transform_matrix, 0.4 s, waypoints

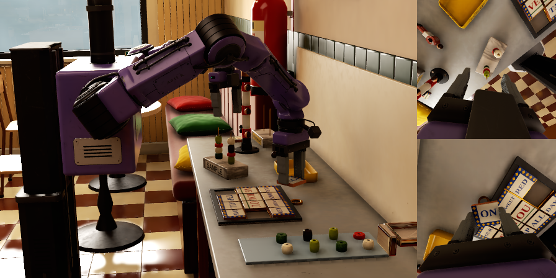R 522 -24 833, 1 -1 -100, -76 -65 0, 54. L 385 301 951, 5 -7 -100, -79 -62 0, 72. Base. Camera 230 -1532 1296, 5 97 -23, 100 -6 -2
right matrix: 0.654 -0.756 0.013 0.522 -0.756 -0.654 -0.013 -0.024 0.018 -0.001 -1.000 0.833; gripper: 0.054
left matrix: 0.615 -0.787 0.052 0.385 -0.783 -0.617 -0.073 0.301 0.089 0.004 -0.996 0.951; gripper: 0.072
base: 0.000 0.000 0.000

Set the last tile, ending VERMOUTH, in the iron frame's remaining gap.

right matrix: 0.888 -0.459 0.036 0.454 -0.458 -0.888 -0.035 0.008 0.048 0.015 -0.999 0.832; gripper: 0.049
left matrix: 0.828 -0.552 0.101 0.356 -0.548 -0.834 -0.066 0.468 0.120 -0.001 -0.993 0.950
